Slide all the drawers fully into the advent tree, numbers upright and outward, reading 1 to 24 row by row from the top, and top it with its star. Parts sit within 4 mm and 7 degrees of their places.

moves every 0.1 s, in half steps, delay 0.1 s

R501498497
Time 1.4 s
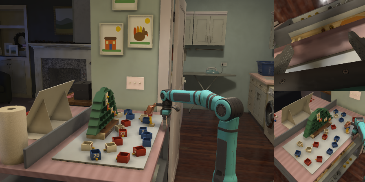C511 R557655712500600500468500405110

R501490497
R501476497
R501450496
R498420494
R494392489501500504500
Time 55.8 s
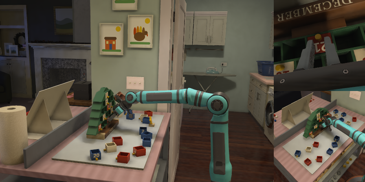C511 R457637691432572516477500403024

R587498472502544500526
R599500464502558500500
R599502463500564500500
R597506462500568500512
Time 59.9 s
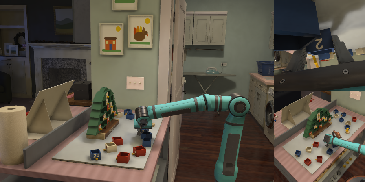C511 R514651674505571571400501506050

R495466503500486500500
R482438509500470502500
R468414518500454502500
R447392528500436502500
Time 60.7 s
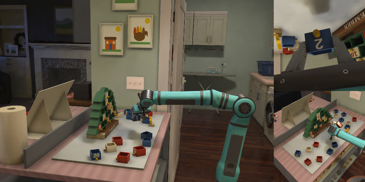C511 R498624682465572560414501448050

R417382544503416503500
R417386543502420503500
R417386545502420503500
R416394542499424503500
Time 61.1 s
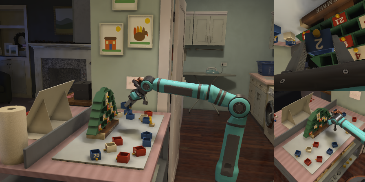C511 R484605689441572537448501415050

R422408538499434504500
R436432529499452504500
R456458518500470504500
R474478509500484502500
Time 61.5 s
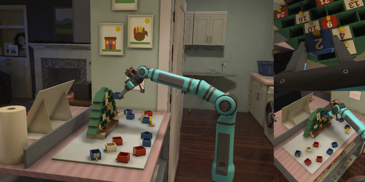C511 R472592695432571516477500403050

R488490502
hold
hold
hold
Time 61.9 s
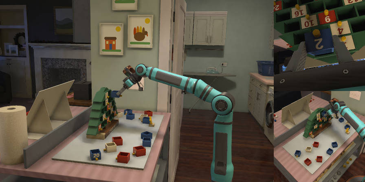C511 R471592695431571514480500402050

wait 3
R502498498
hold
hold
R494498500
R484498501
R478498503
R476498503
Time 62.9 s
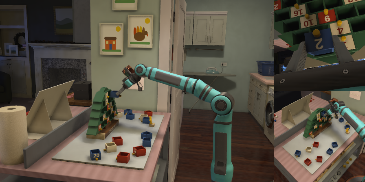C511 R468592695431571514480500402050

R480496503
R480496503
R472496505
R464498506
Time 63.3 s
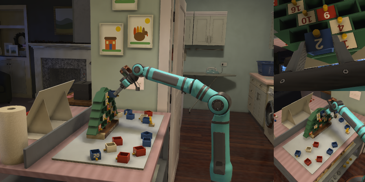C511 R465591696431571514480500402050

R460500506
R466498507
R480496503
hold
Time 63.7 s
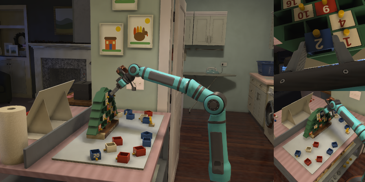C511 R458592698431571514480500402050

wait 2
R502498498
hold
R500498498500502500510
R502498498500502500508
